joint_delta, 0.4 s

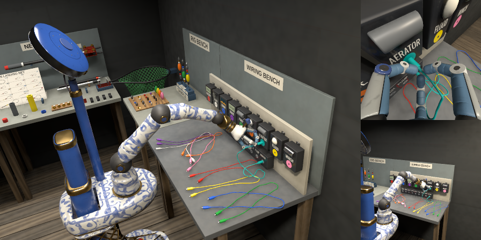R joints 17 39 19 80 -80 42 -146, 744 -186 984, 59 -57 -57, -80 -42 -42, 14, tips 0 -15 132, 13 7 132, -13 7 132. Torso joints 440. Base. Camera -45 -1334 1930, 28 83 -49, 92 -37 -10

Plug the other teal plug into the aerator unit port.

R499493501507501501502503t500499500i501501501m498501501
